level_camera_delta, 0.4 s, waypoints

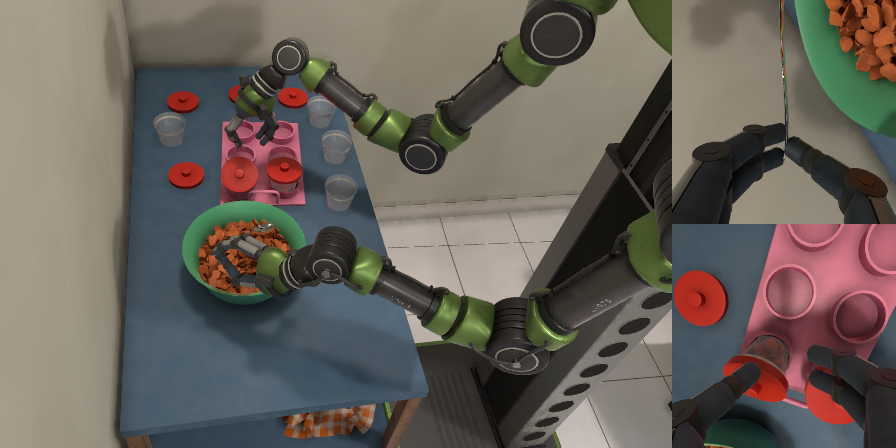R -102 925 1065, -10 99 4, 86 6 50, 39, tips 0 -28 145, 12 28 146, -12 28 146. L -116 880 687, -86 20 46, -2 90 -43, 0, tips 0 8 144, 12 -5 146, -12 -5 146. Base. Camera 1839, 8 75 66, 99 -11 0

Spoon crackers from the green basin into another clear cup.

R608509638534456534560t500470501i500530501m500529501 L500500501500500500500t500475485i500524486m500523487 B500500500
